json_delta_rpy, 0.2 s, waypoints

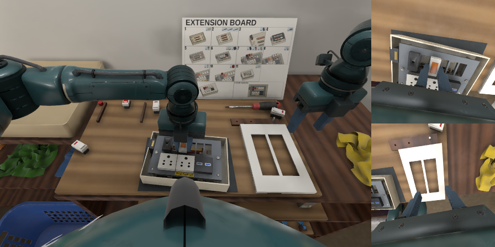R 399 -300 164, 0 -1 -100, 9 -100 1, 60. L 396 5 82, 0 -1 -100, -11 -99 1, 22. Base. Head 0 49. Camera 107 0 507, 66 0 -75, 0 -100 0

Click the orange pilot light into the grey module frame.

{"right": {"position": {"x": -0.1, "y": -0.3, "z": -1.7}, "rotation": {"roll": -0.1, "pitch": 0.2, "yaw": -0.1}}, "left": {"position": {"x": 0.0, "y": 0.9, "z": -10.0}, "rotation": {"roll": 0.3, "pitch": 0.1, "yaw": -0.3}, "grip": 0.00}, "base": {"forward": 0.0, "left": -0.1, "turn_left": 0.0}, "head": {"pan": -0.1, "tilt": 0.0}}
